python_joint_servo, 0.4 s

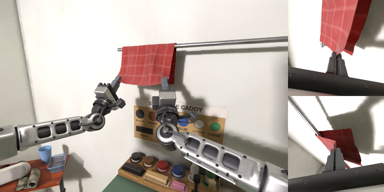R joints 81 2 -79 69 -53 -58 17, 641 71 1248, 77 16 62, 61 9 -78, 2. L joints 93 47 -97 78 -63 -47 59, 685 274 1248, 78 -11 62, 62 -9 -78, 2. Torso joints 377. Base. Head 14 12. Camera 130 22 1304, 95 23 -21, 24 -97 0
right.servo_j([1.419, 0.037, -1.379, 1.208, -0.933, -1.014, 0.291])
right.gripper.move(0.002)
left.servo_j([1.619, 0.822, -1.687, 1.362, -1.103, -0.826, 1.023])
left.gripper.move(0.002)
torso.move(0.377)
base.move(0.000, 0.000, 0.000)
head.move(0.242, 0.209)

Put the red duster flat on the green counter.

right.servo_j([1.428, 0.077, -1.294, 1.507, -0.574, -1.153, -0.111])
right.gripper.move(0.003)
left.servo_j([1.788, 1.030, -1.753, 1.687, -0.721, -0.662, 0.713])
left.gripper.move(0.003)
